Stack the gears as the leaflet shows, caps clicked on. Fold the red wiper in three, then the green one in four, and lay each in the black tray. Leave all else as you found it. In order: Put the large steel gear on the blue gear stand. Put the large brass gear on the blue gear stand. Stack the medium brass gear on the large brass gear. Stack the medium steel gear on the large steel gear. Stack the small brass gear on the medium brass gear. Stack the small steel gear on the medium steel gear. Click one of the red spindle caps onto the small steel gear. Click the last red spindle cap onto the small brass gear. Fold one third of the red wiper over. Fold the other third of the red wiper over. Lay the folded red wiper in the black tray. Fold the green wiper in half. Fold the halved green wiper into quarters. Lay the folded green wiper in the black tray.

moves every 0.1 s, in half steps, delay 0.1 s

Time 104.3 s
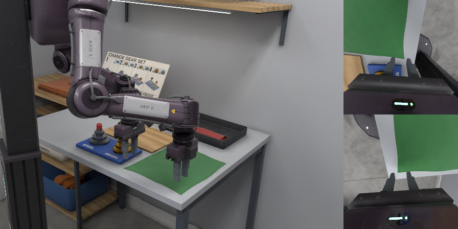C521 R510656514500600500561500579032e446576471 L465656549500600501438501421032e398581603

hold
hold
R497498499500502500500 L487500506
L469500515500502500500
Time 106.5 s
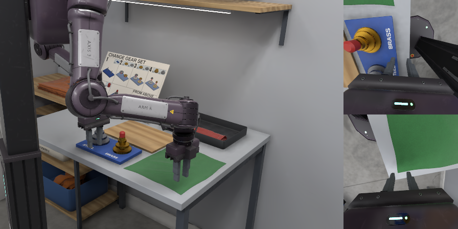C521 R510656515500600500570500572032e445576473 L430656568500600500430500428032e372575628

hold
hold
R498514501 L497514499e517500505
R498530501 L495530498
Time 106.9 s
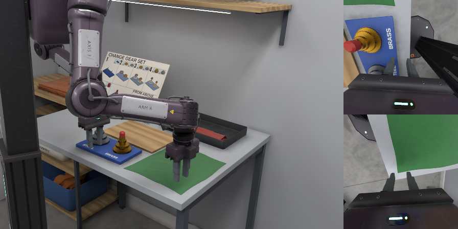C521 R511656515500600500570500572032e445576473 L430656568500600500430500428032e372575629

R498542501 L495544498
R498548501 L495548498
R497540499 L497540499
R497526499 L498528501
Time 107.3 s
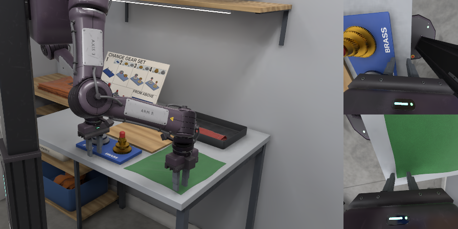C521 R510666515500600500570500572032e448575471 L430665567500600500430500428032e378575630

R498512501 L498530501
hold
R502502499
hold
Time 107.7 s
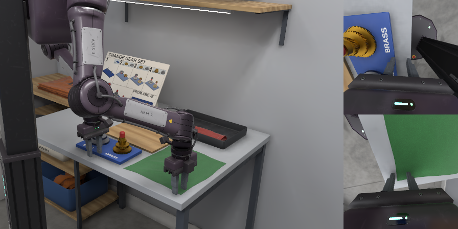C521 R510668515501600500570500572032e449575470 L430665567502600502430502428032e379575631

R502502499500500500468 L498530501495500504468
R506502504 L502530506
R510502509 L506530511
R513502512e504508518 L512530515
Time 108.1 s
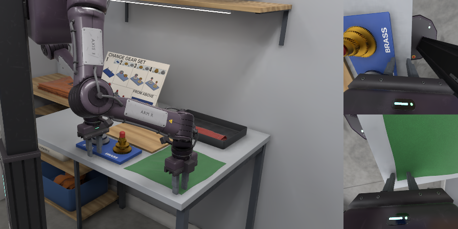C521 R511668516501600500569499572028e449575470 L430665568502600501430502428031e379575631

R512502511 L515530520
R507502508 L508530512
R504502505 L501532504
R499500498 L502500499500500500505
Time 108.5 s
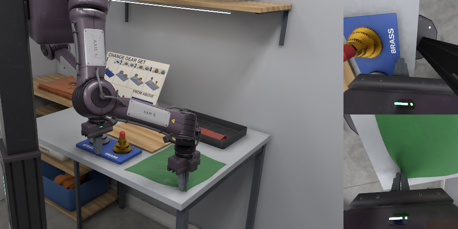C521 R513668518501600500569500572002e450576473 L432664570500600500431501428000e379575630

hold
L501500497
hold
hold
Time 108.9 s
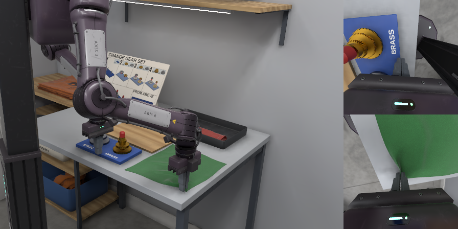C521 R513668517501600500569499572002e450576473 L433664570500600501431501428000e379576630

L496486501500500500532
L499472498
L516460486
L534456476500496500500
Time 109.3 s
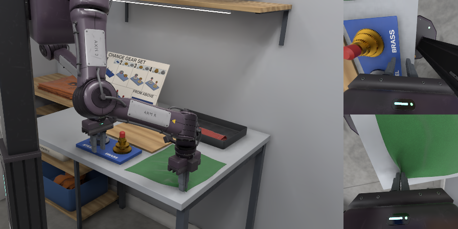C521 R513668517501600500570500572002e450576473 L433660570500600501431501428032e377576630

L555470462500494500500
L568490453500494500500
L575498448500494500500
L573500449500492500500
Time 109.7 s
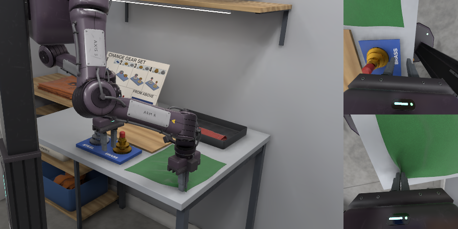C521 R513668517501600500569500572002e450576473 L449655559500600500434500425032e384581614

L570500452499492498500
L563500457499494498500
L545500470500496500500
L526498483
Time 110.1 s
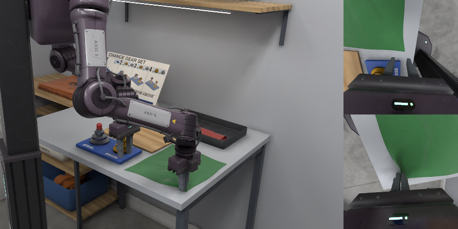C521 R513668517500600500569500572002e450576473 L462655550500600500438500422032e395582605

L510498492499498498500
hold
L498500501
hold
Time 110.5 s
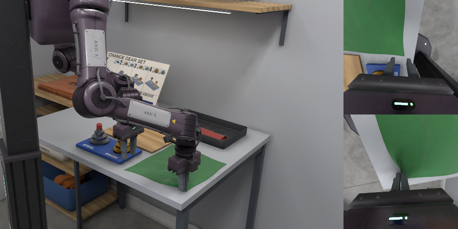C521 R513668517501600500570500572002e450576473 L464655548500600500439500421032e398581603

L498502501
L502514499
L506530498
L507542495
L507548495500498500500
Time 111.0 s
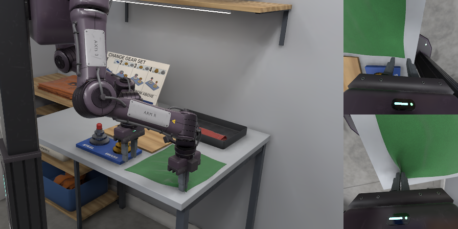C521 R513668517501600500570499572002e450576473 L465659548500600500439500421032e400581603

L503540497
L500526500
L498514501
hold
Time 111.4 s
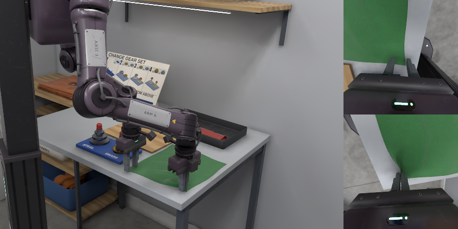C521 R513668517500600500569500572002e450576473 L466668547500600500439500421032e405580602

hold
L503500508500500500490
L506500513500500500490
L507500514500500500490
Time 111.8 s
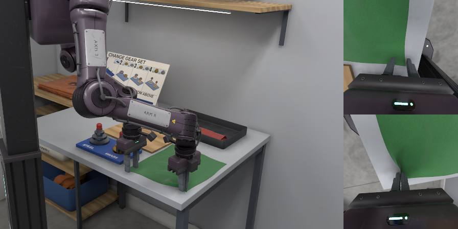C521 R513668517501600500570499572002e450576473 L467668548500600500439500421032e406580602

L507500514500500500490
L503500509500500500490
L499500504499500498490
L499500503499500498490
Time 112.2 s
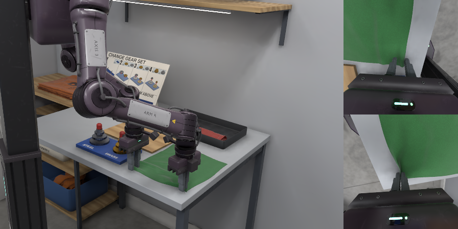C521 R513668517501600500569500572002e450576473 L469668550500600500439500421015e406580603

L498500501500500500492
L498500501500500500494
L498500501500500500494
L498500501500500500494
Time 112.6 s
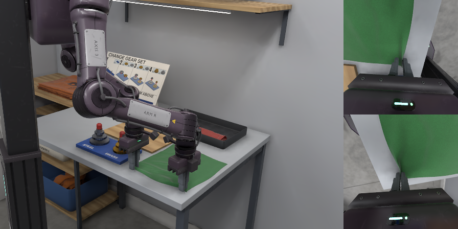C521 R513668517501600500569500572002e450576473 L469668551501600500439501421012e406580603

hold
hold
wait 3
R501484504 L499486504
R505466509 L503466509
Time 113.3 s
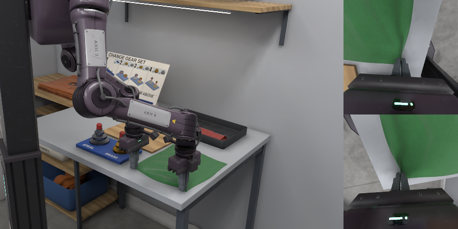C521 R513668517500600500570500572002e450576473 L469668551500600500439500421003e406580604

R513446519 L513446519500500500495
R522432533 L521434531
R531432546 L530434545
R541444556 L539444556
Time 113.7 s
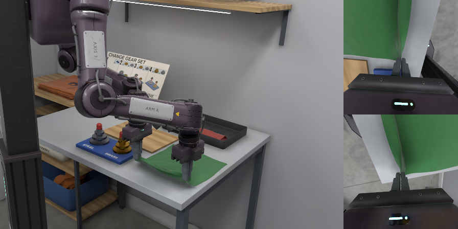C521 R517655523501600500570499572002e451579482 L473655556501600500439500421003e402581603

R547458562 L545456563
R548468566 L548468566
R549480568 L551480567e538490506
R552490571 L551492569
